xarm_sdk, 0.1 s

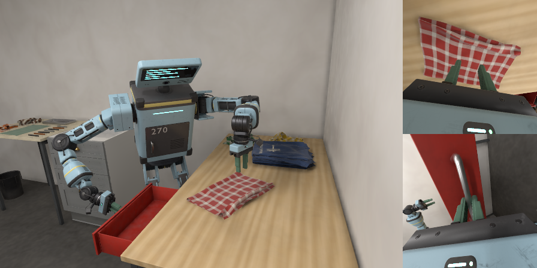R 336 -322 739, 62 69 -36, -24 -27 -93, 12. L 588 214 966, 1 0 -100, 39 -92 0, 40. Base. Camera 1502 -316 1448, -90 34 -29, 37 93 -5
right.set_servo_cartesian([336.2, -321.8, 738.6, -111.1, -0.4, -41.7])
right.set_gripper_position(91)
left.set_servo_cartesian([587.9, 214.2, 965.9, 179.9, -0.8, 23.2])
left.set_gripper_position(312)
base.move(0.0, 0.0, 0.0)

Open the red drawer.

right.set_servo_cartesian([333.8, -328.6, 739.6, -111.0, -0.7, -41.6])
right.set_gripper_position(0)
left.set_servo_cartesian([588.1, 213.9, 965.9, 179.9, -0.8, 23.2])
base.move(0.0, 0.1, 0.0)
